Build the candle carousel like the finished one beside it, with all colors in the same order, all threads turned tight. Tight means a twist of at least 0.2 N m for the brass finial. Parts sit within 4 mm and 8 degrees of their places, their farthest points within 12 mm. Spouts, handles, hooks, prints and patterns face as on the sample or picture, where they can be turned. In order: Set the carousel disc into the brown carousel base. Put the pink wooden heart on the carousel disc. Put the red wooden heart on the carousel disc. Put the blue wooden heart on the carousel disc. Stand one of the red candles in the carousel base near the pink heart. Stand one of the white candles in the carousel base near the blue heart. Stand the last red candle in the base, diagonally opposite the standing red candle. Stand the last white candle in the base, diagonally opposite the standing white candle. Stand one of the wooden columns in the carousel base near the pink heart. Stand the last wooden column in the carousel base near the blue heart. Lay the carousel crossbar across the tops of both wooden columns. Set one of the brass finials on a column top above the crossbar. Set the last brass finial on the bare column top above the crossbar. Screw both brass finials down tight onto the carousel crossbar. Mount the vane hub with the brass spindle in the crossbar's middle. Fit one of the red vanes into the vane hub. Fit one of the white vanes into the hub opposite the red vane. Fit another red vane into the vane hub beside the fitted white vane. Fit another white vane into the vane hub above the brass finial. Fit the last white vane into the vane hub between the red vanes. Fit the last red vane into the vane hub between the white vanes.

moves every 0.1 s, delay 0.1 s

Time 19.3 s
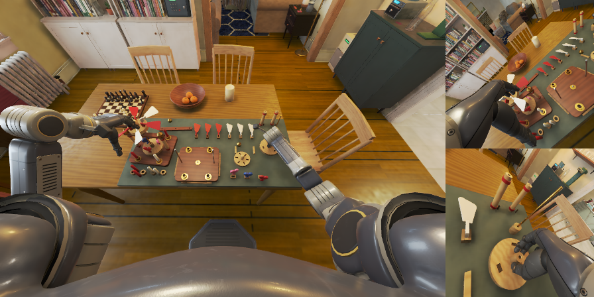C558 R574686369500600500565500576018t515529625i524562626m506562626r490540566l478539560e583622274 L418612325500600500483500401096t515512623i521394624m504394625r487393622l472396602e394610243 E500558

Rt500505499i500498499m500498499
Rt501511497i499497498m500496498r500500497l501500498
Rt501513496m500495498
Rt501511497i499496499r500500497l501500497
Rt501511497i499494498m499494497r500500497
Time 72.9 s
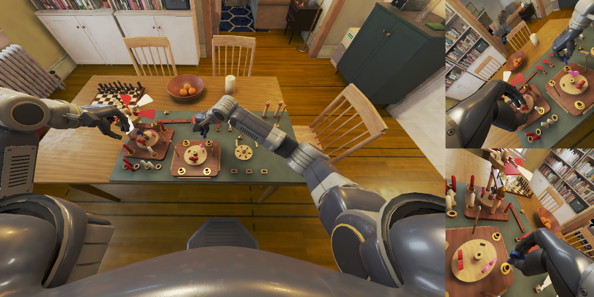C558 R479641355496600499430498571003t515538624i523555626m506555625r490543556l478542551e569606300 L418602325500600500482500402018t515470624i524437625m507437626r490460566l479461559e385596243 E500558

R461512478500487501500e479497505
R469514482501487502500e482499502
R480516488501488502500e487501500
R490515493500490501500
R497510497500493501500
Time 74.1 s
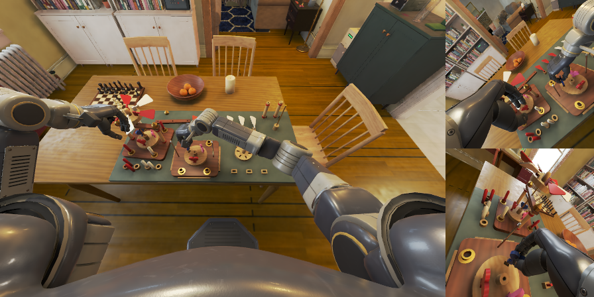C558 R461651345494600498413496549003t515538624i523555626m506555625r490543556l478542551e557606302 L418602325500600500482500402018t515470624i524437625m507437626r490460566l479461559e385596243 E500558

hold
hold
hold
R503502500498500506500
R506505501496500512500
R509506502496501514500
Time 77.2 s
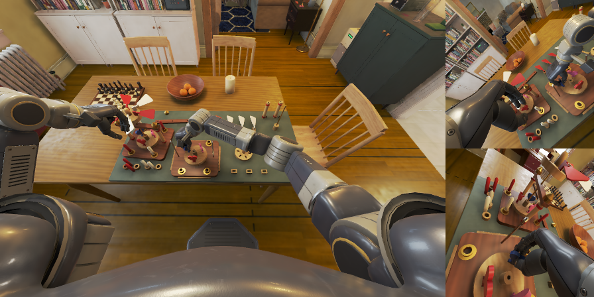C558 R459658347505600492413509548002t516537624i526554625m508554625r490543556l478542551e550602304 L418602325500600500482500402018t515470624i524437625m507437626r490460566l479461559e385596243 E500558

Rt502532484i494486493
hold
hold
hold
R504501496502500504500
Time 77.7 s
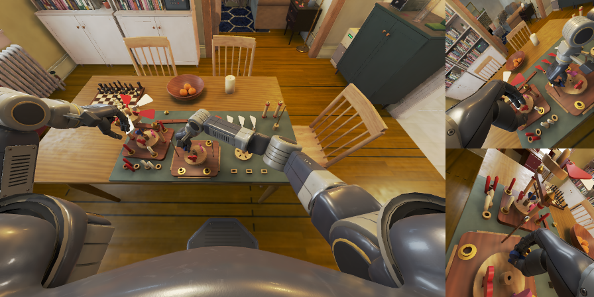C558 R459659347505599491413509548002t516537624i526554625m509554625r490543556l478542551e549602304 L418602325500600500482500402018t515470624i524437625m507437626r490460566l479461559e385596243 E500558

R507497495505500508500t503533484
R505496496503500507500
hold
hold
Rt505533484m496485492
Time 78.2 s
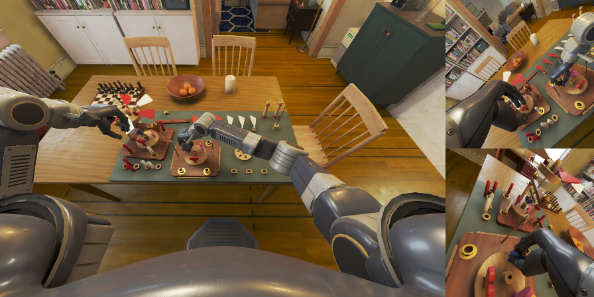C558 R460658346498600496413500548002t516537624i526554625m509555625r490543556l478542551e555606301 L418602325500600500482500402018t515470624i524437625m507437626r490460566l479461559e385596243 E500558

hold
Rt502518493i497493497m498492496
Rt501500500i500499500m502499499
Rt500498500i500501500m503501500
R501500499t500498500i501502500m502502500
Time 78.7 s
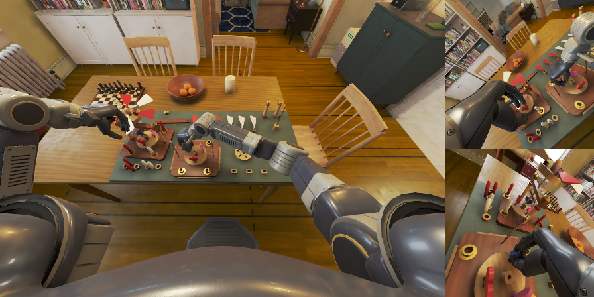C558 R460658346497600495413500548005t515535625i526555625m508556625r490543556l478542551e555606301 L418602325500600500482500402018t515470624i524437625m507437626r490460566l479461559e385596243 E500558

Rt500497500i500504500m501504500
Rt500495500i500507500m501507500r500499502l500499501
Ri499506500m499506500r500497503l501497503
Rt500498500m498503500r500498506l501498505
Ri499501500r500499504
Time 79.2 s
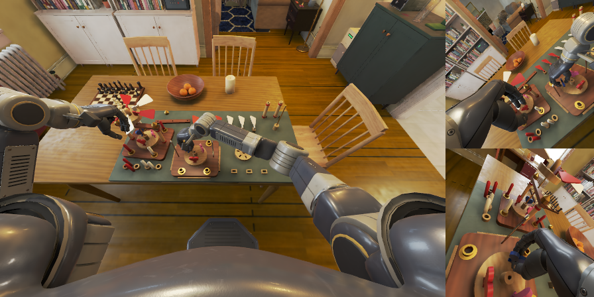C558 R460658346497600495413500548018t515530625i525562625m509563625r490540558l478539553e555606301 L419602325500600500482500402018t515470624i524437625m507437626r490460566l479461559e385596243 E500558

Rt500501500i499500500m498500500r500500503l500500502
Ri499500500r500500502l500501503
Rr500500502
R501498499r500500502l500500502
R501497499r500500502l500500501
R501493499r500500502
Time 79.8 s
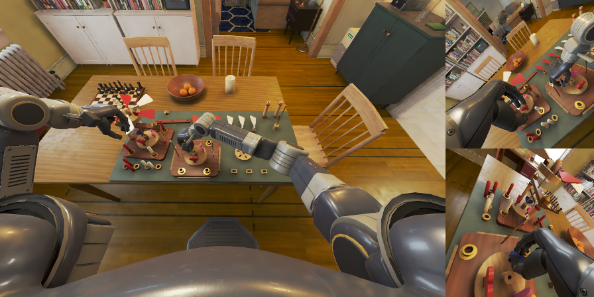C558 R460658345498600495412500548017t515531625i524563625m506563625r490540564l478540558e555606301 L418602325500600500482500402018t515470624i524437625m507437626r490460566l479461559e385596243 E500558

R501488499l501500501
R501484499l501499501
R501482499
R501485499
hold
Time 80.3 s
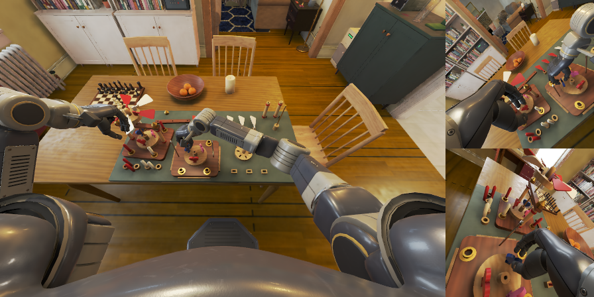C558 R460652345497600495413500548017t515531625i524563625m506563625r490540566l479539559e556604303 L418602325500600500482500402018t515470624i524437625m507437626r490460566l479461559e385596243 E500558

R501498499
hold
hold
R501489499501503500500e501494504 L494500498500504500500t500509500i500491500m500491500
R501477499501506500500e502490507 L485502497500508500500t500510500i500490500m500490500
R504464499500507500500 L476514496500509500500
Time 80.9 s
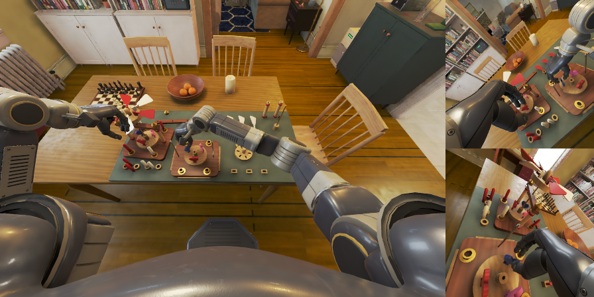C558 R460649345497600496413500550017t515531625i524563625m506563625r490540566l479539560e556603303 L417602325500600500480500402022t515472624i524435625m507435626r490460566l479461559e385597242 E500558

R509457497500508500500 L471528495500510500500
R522457496501509499500 L468537495500511500500
R536462494500509499500 L467541495500511500500
R547473492500508500500e535499496 L470545495500510501500e513514488
R554483491500508499500 L475548496500510501500e511512491
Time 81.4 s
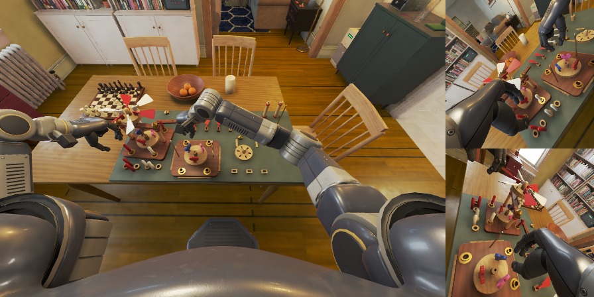C558 R469628344497600497422500563017t515531625i524563625m506563625r490540566l479539560e564598306 L401618323501600500462500408037t515479624i524427625m507427626r490460566l479461559e392605234 E500558

R556488490500509499500 L482549496500511501500e511513496
R556489490500509499500 L489548497500511500500e511513500
R556489490499508499500 L495542499501511500500e508509503
R556489490499508499500 L499535499501511501500
R556489490500508499500 L501525499500509501500
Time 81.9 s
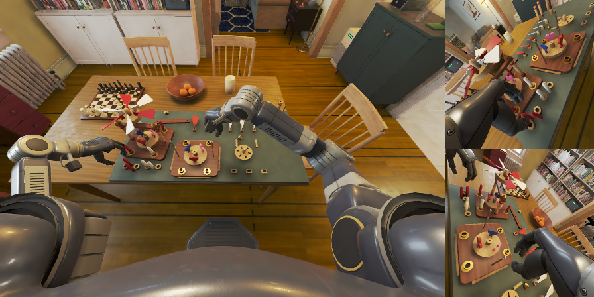C558 R498620340497600498434500575017t515531625i524563625m506563625r490540566l479539560e585602297 L392644322501600500444501417038t515479624i524427625m507427626r490460566l479461559e397611232 E500558

R556489490500508499500 L502517499500508501500
R556489490500508499500e530504471 L501508499
R556489490500508499500e528502470
R556489490499509499500e525502469
R555489490499509500500e522502468
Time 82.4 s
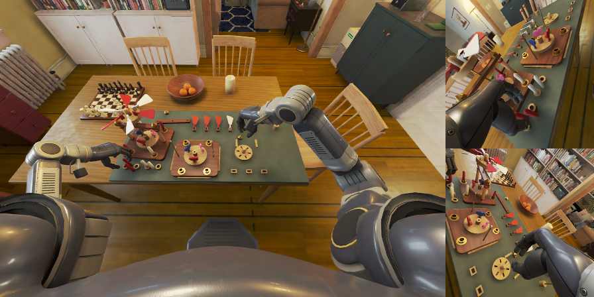C558 R528614335498600500446499584017t515531625i524563625m506563625r490540566l479539560e601605281 L392653322500600500435500424038t515479624i524427625m507427626r490460566l479461559e398613233 E500558

R555489491500508500500e520502467
R555489491500508499500e517501468
R555489490500508499500e514499469
R555489491500509499500e512499471
R553489491500509499500e510498474
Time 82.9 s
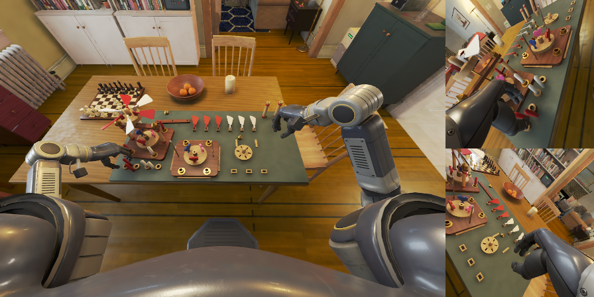C558 R558608330499600500461500592017t515531625i524563625m506563625r490540566l479539560e611606263 L392652322500600500435500424038t515479624i524427625m507427626r490460566l479461559e398613234 E500558

R550489491500508499500e509496476
R544491492500508499500e507496481
R536493494500509499500e505497486
R526494495500508500500e504497491
R517496497500506500500
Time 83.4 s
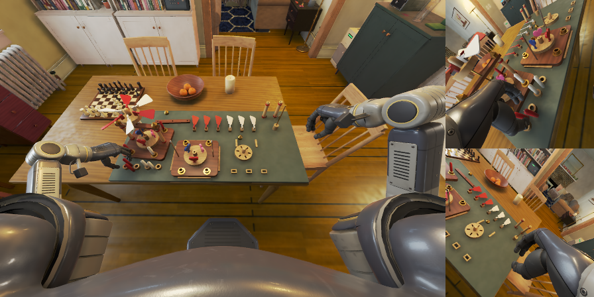C558 R583603326500600500477500597017t515531625i524563625m506563625r490540566l479539560e615605251 L392652322500600500435500424038t515479624i524427625m507427626r490460566l479461559e398613234 E500558

R508498498500504499500
hold
R500499499500500500500
R500500499
hold
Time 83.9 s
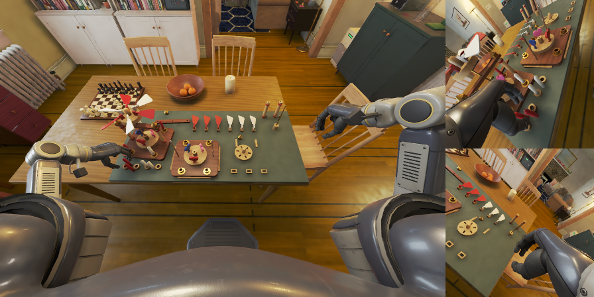C558 R588602325500600500483500598017t515531625i524563625m506563625r490540566l479539560e616605249 L392652322500600500435500424038t515479624i524427625m507427626r490460566l479461559e398613234 E500558

hold
hold
hold
R499500499
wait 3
L500505500t500495500i500505500m500506500
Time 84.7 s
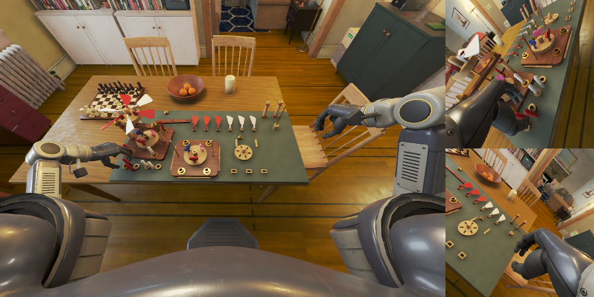C558 R588602325500600500482500598017t515531625i524563625m506563625r490540566l479539560e616605249 L392652322500600500435500424038t515479624i524427625m507427626r490460566l479461559e398613234 E500558

L499511501
L499519501t500495500i500505500m500506500
L500524500t500496500i500505500m500506500
L500520499t500496500i500505500m500506500
L500511499t500496500i500505500m500506500
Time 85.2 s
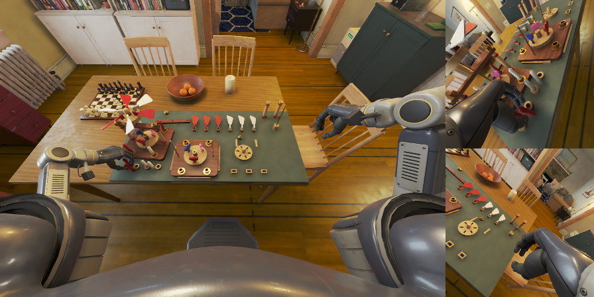C558 R588602325500600500482500598017t515531625i524563625m506563625r490540566l479539560e616605249 L391661323500600500435500424023t515473624i524434625m507436626r490460566l479461559e400615235 E500558

L500504499t500496500i500505500m500506500
L501501499t500496500i500505500m500506500
Lt500496500i500505500m500506499
Lt500496500i500505500m500506499
Lt500501500i500505500m500501500
